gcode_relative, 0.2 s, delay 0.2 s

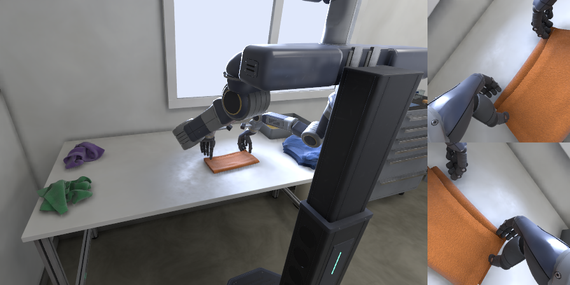R 580 -124 835, -24 -6 -97, 94 25 -25, 50, tips 15 14 125, 20 80 125, 4 79 125, -13 80 121, -27 82 109. L 585 96 838, -24 7 -97, -93 27 25, 51, tips 15 -14 125, 21 -80 125, 4 -80 125, -12 -80 122, -27 -82 109. Base. Camera -445 528 1491, 82 -36 -46, -38 -92 4

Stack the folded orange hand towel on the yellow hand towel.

T1 G91 G1 X2.8 Y0.0 Z0.4 A0.0 B0.0 C0.0 S50.5
T2 G91 G1 X3.0 Y0.1 Z0.4 A0.0 B0.0 C0.0 S50.4
